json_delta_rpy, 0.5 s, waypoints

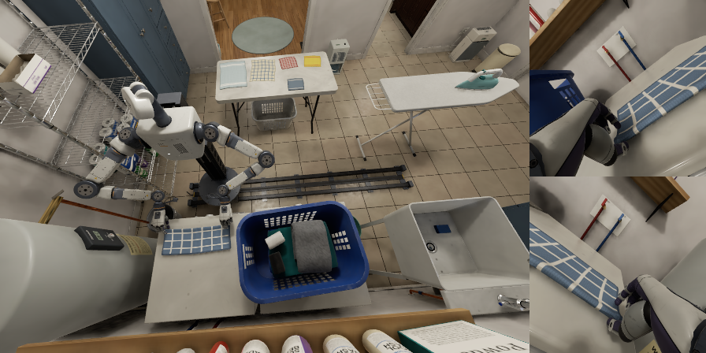R 528 -149 878, 50 1 -87, 87 0 50, 14, tips 15 26 124, 15 68 125, 7 44 72, -10 40 63, -22 39 57. L 527 226 877, 50 1 -87, -87 -1 -50, 14, tips 15 -27 124, 15 -67 125, 6 -44 73, -10 -41 62, -21 -39 59. Base. Camera 717 501 2010, -40 -1 -92, 7 100 -4

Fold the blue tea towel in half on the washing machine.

{"right": {"position": {"x": -5.4, "y": -0.4, "z": 5.9}, "grip": 0.13, "thumb": {"thumb_x": 0.0, "thumb_y": 1.0, "thumb_z": 0.0}, "index": {"index_x": 0.0, "index_y": -1.5, "index_z": -0.2}, "middle": {"middle_x": 0.0, "middle_y": 0.1, "middle_z": 1.6}, "ring": {"ring_x": 0.0, "ring_y": 0.0, "ring_z": 3.5}, "little": {"little_x": 1.0, "little_y": 0.0, "little_z": 2.3}}, "left": {"position": {"x": -5.4, "y": -0.4, "z": 6.0}, "grip": 0.13, "thumb": {"thumb_x": 0.0, "thumb_y": -0.9, "thumb_z": 0.0}, "index": {"index_x": -0.4, "index_y": 0.8, "index_z": 0.3}, "middle": {"middle_x": -0.2, "middle_y": 1.0, "middle_z": 1.0}, "ring": {"ring_x": 0.1, "ring_y": 1.2, "ring_z": 3.6}, "little": {"little_x": 0.4, "little_y": -0.1, "little_z": 0.3}}}
